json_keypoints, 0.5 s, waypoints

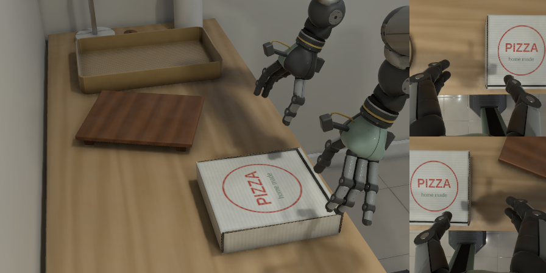R 447 -150 162, 41 1 -91, 8 -100 2, 102, tips 0 -60 145, 23 59 147, 0 59 147, -23 102 129. L 448 153 165, 41 -1 -91, -8 -100 -3, 103, tips 0 61 146, 23 -60 147, 0 -60 147, -23 -103 129. Base. Camera 840 849 791, -18 -81 -56, -97 22 -1
{"right": {"points": [397.3, -151.0, 271.8, 441.8, -89.1, 161.0, 451.7, -210.2, 163.9], "thumb": [0.0, -60.0, 145.5], "index": [23.0, 59.2, 146.8], "middle": [0.0, 59.3, 147.0], "ring": [-23.0, 102.4, 129.1]}, "left": {"points": [398.3, 153.5, 274.3, 443.2, 91.3, 163.4, 452.5, 213.8, 166.6], "thumb": [0.0, 60.8, 145.6], "index": [23.0, -59.5, 147.3], "middle": [0.0, -59.8, 147.1], "ring": [-23.0, -102.6, 129.1]}, "base": [0.0, 0.0, 0.000]}

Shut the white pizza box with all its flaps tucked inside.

{"right": {"points": [420.9, -197.2, 319.0, 467.0, -133.0, 207.8, 467.5, -262.6, 208.7], "thumb": [0.0, -64.0, 145.3], "index": [23.0, 63.0, 146.7], "middle": [0.0, 63.0, 146.9], "ring": [-23.0, 102.7, 128.7]}, "left": {"points": [422.7, 201.2, 320.7, 468.6, 136.3, 209.7, 469.5, 266.3, 210.3], "thumb": [0.0, 64.1, 145.4], "index": [23.0, -63.1, 146.3], "middle": [0.0, -62.9, 147.0], "ring": [-23.0, -102.4, 129.5]}}
